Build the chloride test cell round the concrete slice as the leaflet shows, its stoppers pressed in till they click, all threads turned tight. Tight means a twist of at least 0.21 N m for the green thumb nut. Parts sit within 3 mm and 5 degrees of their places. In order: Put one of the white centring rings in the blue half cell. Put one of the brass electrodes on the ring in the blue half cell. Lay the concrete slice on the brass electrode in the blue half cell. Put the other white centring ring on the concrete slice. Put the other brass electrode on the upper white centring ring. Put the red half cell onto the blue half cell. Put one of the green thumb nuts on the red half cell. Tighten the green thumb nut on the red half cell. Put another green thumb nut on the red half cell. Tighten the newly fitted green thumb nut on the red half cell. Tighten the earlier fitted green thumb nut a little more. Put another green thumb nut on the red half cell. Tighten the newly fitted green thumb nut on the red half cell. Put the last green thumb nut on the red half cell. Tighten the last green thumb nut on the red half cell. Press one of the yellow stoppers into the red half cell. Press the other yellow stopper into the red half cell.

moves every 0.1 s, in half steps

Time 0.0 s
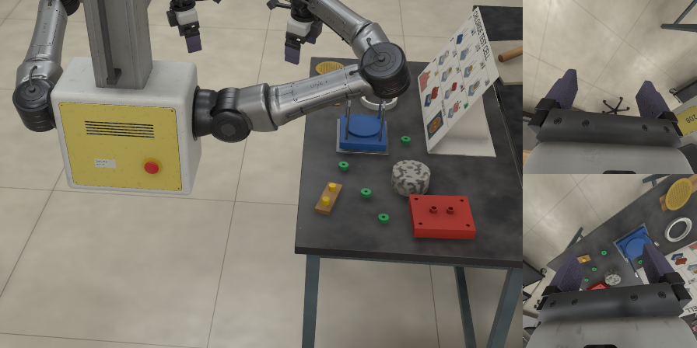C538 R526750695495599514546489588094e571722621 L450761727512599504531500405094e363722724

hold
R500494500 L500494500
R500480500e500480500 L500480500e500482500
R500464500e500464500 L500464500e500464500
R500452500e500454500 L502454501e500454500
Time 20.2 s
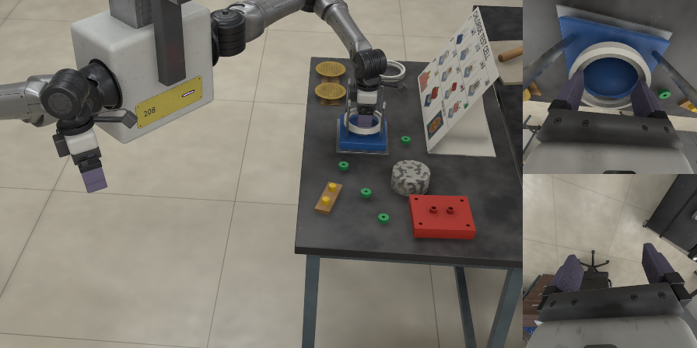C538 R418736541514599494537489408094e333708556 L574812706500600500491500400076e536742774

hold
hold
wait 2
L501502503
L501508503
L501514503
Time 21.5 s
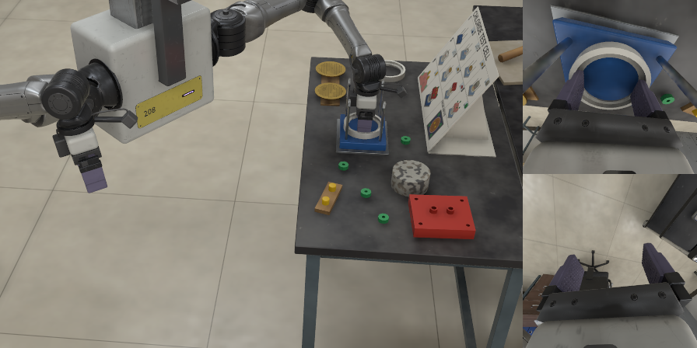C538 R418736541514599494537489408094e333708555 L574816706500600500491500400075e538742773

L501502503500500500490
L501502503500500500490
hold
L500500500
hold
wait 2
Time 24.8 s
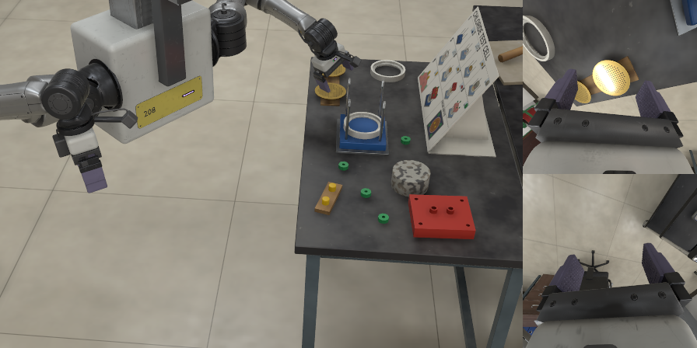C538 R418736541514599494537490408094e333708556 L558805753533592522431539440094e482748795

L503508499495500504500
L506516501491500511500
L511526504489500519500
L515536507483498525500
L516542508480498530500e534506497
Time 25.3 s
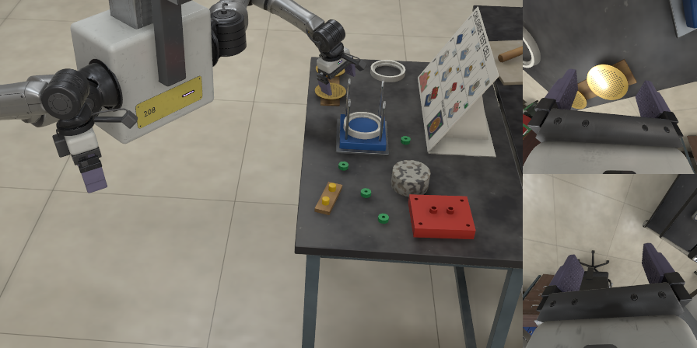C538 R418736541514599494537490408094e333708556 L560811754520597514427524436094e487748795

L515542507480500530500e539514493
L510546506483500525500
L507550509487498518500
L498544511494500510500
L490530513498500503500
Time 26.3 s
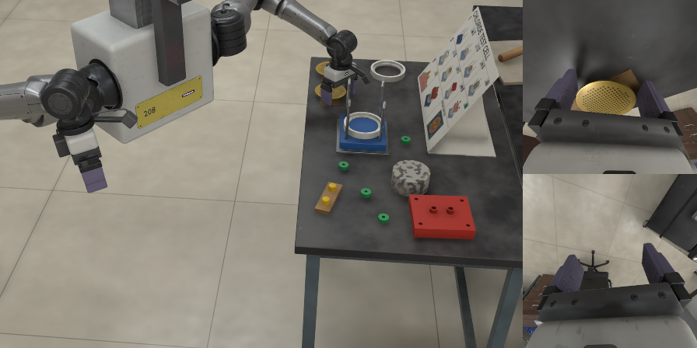C538 R418736541514599494537489408094e332708556 L561825758500600500425500434094e492751794

L498500499500500500493
hold
hold
hold
hold
hold
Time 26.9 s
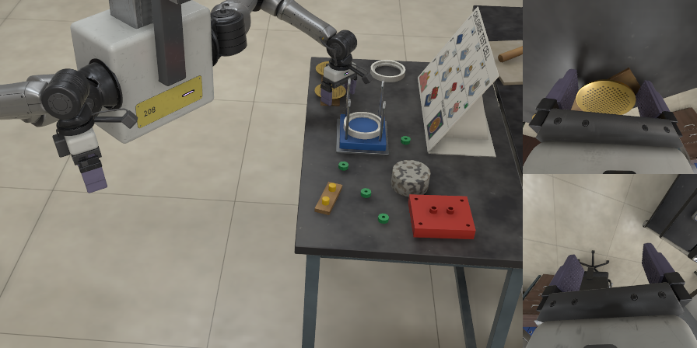C538 R418736541514599494537490408094e332708555 L560825758500600500425500434093e492751794

L500498500500500500493
L500496500
L500492500500500500504
L502490501
L502492501
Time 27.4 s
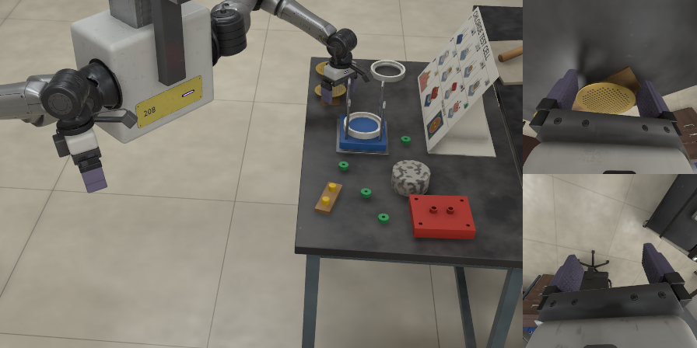C538 R418736541514599494537490408094e332708555 L560824758500600500425500434092e492751794

hold
hold
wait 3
L500492500
L500482500
L499464497
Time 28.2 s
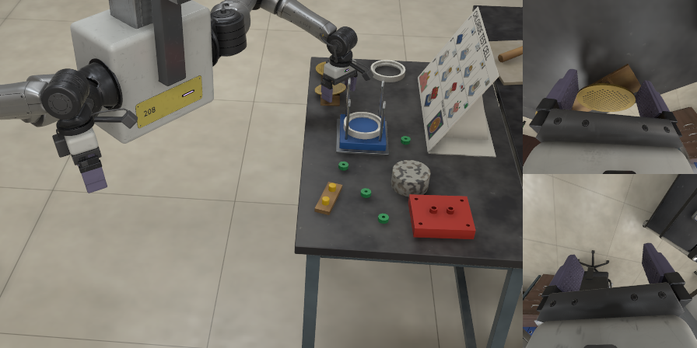C538 R418736541514599494537489408094e332708555 L560822758500600500425500434092e491750794

L502450492e491488504
L506436483497500498500e495492501
L509426473495500497500e496488502
L508440475497500498500e502494501
L505472487498500499500e502496501
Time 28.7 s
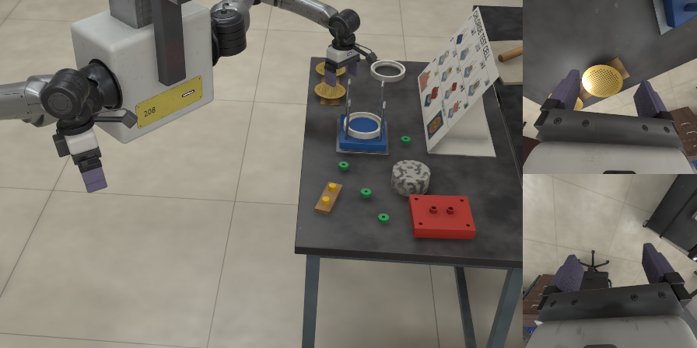C538 R418736541514599494537489408094e333708556 L562806754502600498425500434087e490747794

hold
L500502500
L500504500500500500508
L501514503500502500500
L500530507502502501500
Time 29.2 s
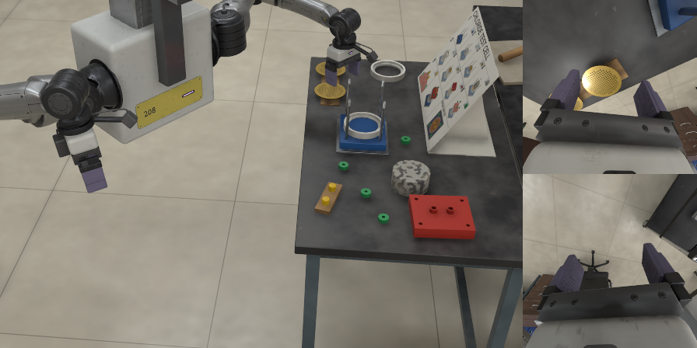C538 R418736541514599494537489408094e333708556 L562806753502600497424500435090e491747794

L499552509503504502500
L499566509505506503500e516514496
L498568511e515520495
L496558511502502501500e509514496
L492542514e501508498
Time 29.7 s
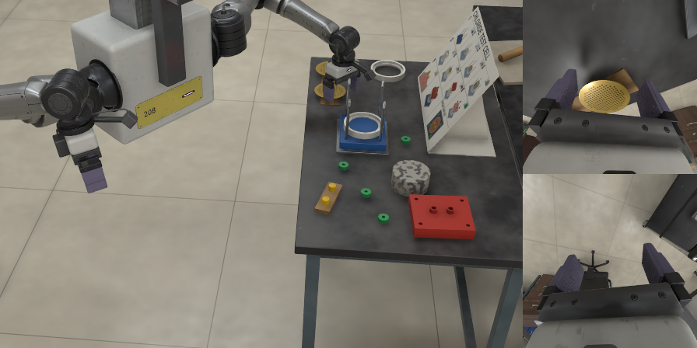C538 R418736541514599494537489408094e333708556 L562822756500600500422500437094e494750793

L492524514500502500500
L490510513
L492502509
L495500504
L499500502
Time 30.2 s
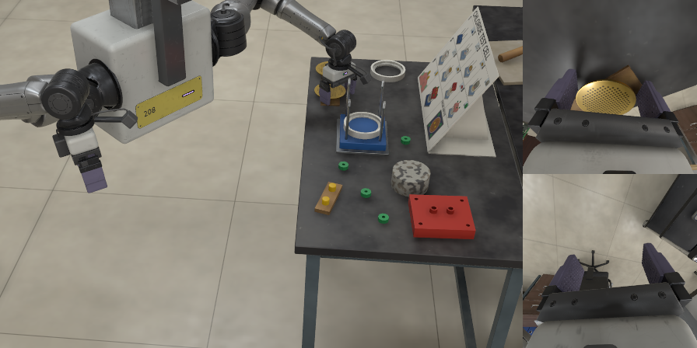C538 R418736541514599494537490408094e333708556 L560825759500600500422500438094e492750794

L500500500500500500493
hold
hold
L500500500500500500490
hold
L500498500
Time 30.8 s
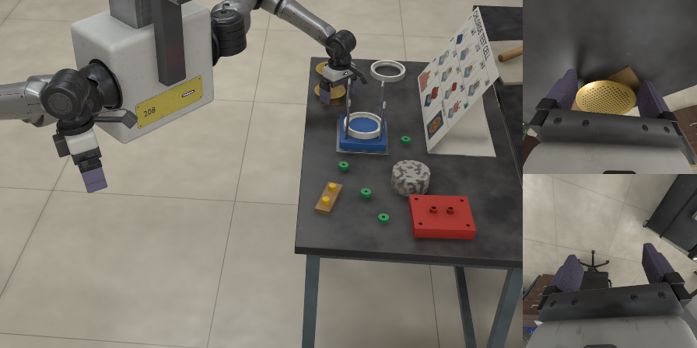C538 R418736541514599494537490408094e333708556 L560825759500600500422500438093e492750794

L500494500
L500492500
L500490500
hold
L500496500
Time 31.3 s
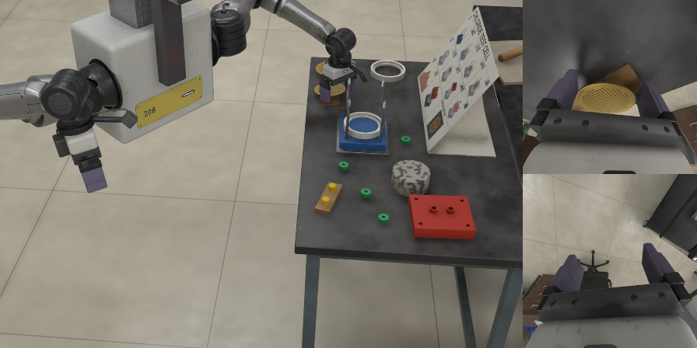C538 R418736541514599494537489408094e333708556 L560824759500600500422500438093e491749794

hold
L500500500500500500504
hold
L500492500
L500484500
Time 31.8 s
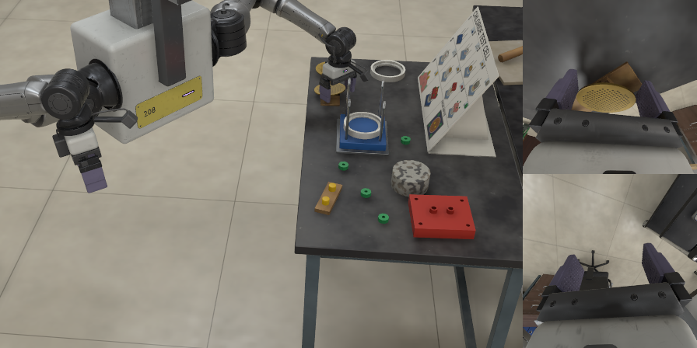C538 R418736541514599494537489408094e333708556 L560823759500600500422500438092e491749794

L501470498e492496502
L503452495e492494502
L507436485498498499500e497488501
L511428474495498497500e496486502
L510436471495500497500e502490501
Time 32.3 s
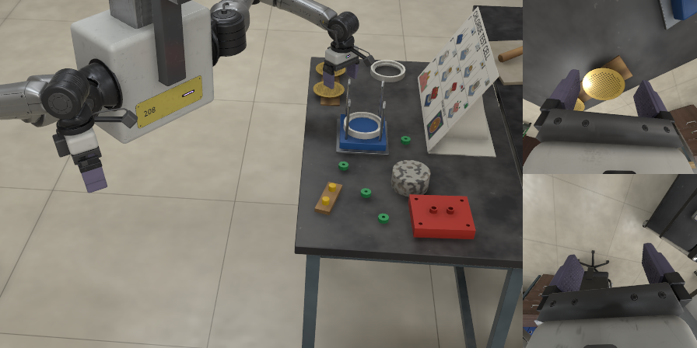C538 R418736541514599494537489408094e332708556 L561807755502600498422500437087e490747794

L505466484
hold
hold
L501510503500496500508
L502524508502492501500
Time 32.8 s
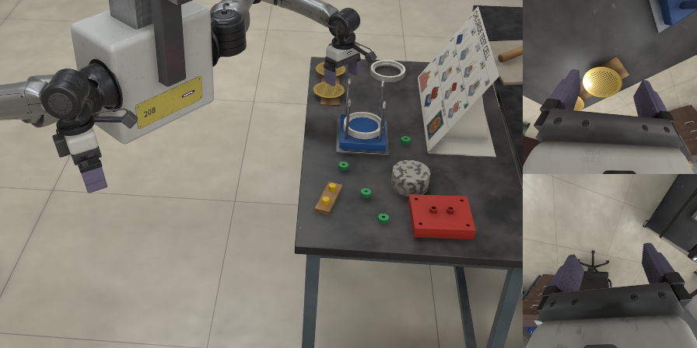C538 R418736541514599494537489408094e333708556 L562806754502600497423500436087e490746794

L505544515503486502500
L505562519503480502500e511514497
L503568518501482503500e512522496
L500564516502488501500e509520496
L495548513502494501500
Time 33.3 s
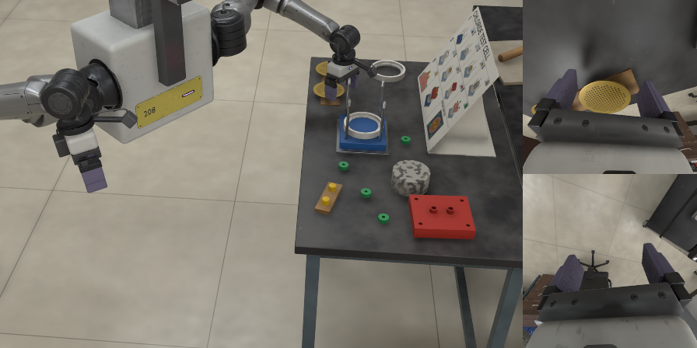C538 R418736541514599494537489408094e333708556 L562823758500600500433500426094e493750794

L488532512
L488516512
L488506512
hold
hold
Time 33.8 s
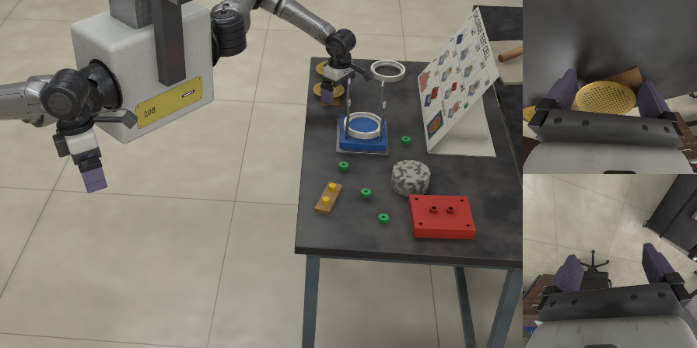C538 R418736541514599494537490408094e333708556 L560826761500600500433500426094e491750794

L500498500
L500498500500500500493
hold
hold
hold
hold
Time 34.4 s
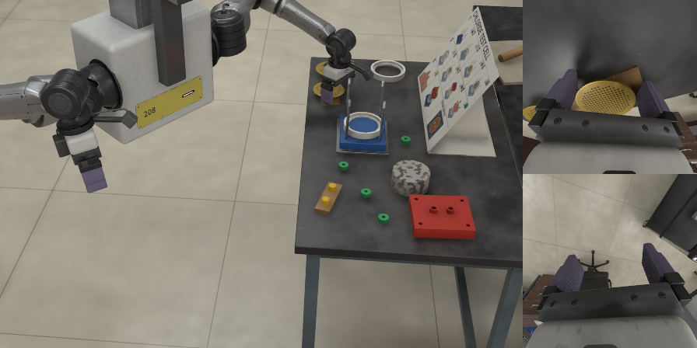C538 R418736541514599494537489408094e333708556 L560825761500600500433500426094e491750794

L500500500500500500492
L500498500
L500496500
L500492500
L500490500
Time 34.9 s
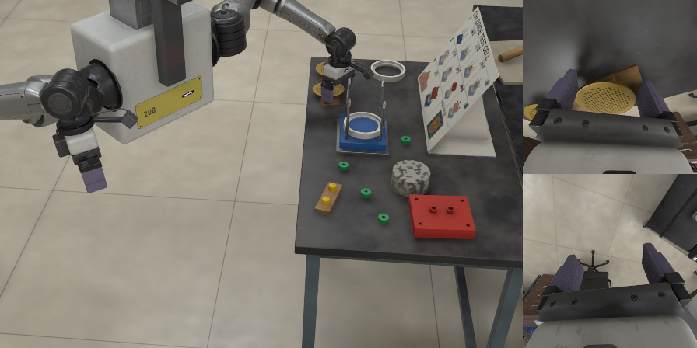C538 R418736541514599494537489408094e333708556 L560824761500600500433500426093e491750794

hold
L500498500500500500504
L500498500
hold
hold
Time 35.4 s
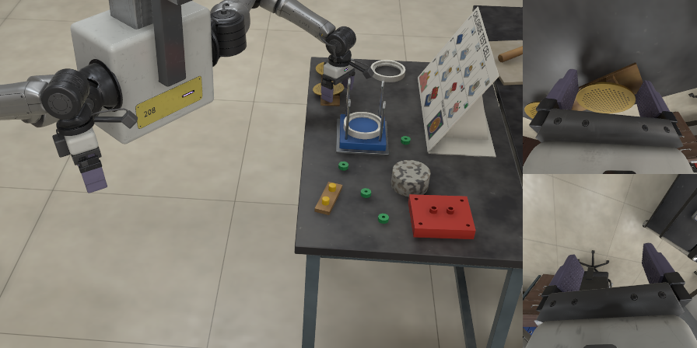C538 R418736541514599494537490408094e333708556 L560824761500600500433500426092e491749794

hold
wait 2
L500492500
L501482498
L502468497e492496502
L501456494e489494503
